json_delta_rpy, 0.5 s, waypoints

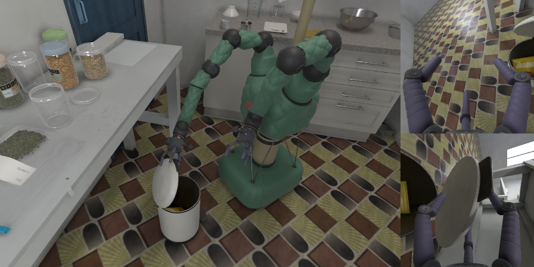R 721 5 537, 68 68 -29, 1 39 92, 85. L 486 240 664, 75 47 -47, 51 -86 -5, 102. Camera 1047 806 1485, -41 -64 -65, -86 52 2

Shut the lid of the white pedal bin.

{"right": {"position": {"x": -101.5, "y": 83.5, "z": -59.3}, "rotation": {"roll": -12.0, "pitch": -13.1, "yaw": 4.2}, "grip": 0.98}, "left": {"position": {"x": -0.3, "y": 0.4, "z": -0.2}, "rotation": {"roll": 0.0, "pitch": 0.0, "yaw": -0.1}}}
